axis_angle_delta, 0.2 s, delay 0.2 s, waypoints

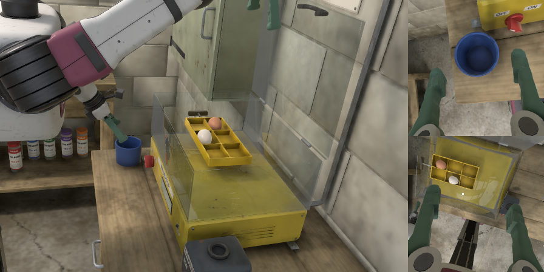R 545 16 583, 22 16 -96, 1 -99 -16, 100. L 276 363 122, 58 5 -81, 9 -100 0, 100. Camera 131 -803 737, 32 83 -46, 95 -30 12

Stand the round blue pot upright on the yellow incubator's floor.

right position: -0.1 -0.1 0.0
left position: 0.6 0.2 -0.9; rotation: 0.30 0.56 -0.77 0.1
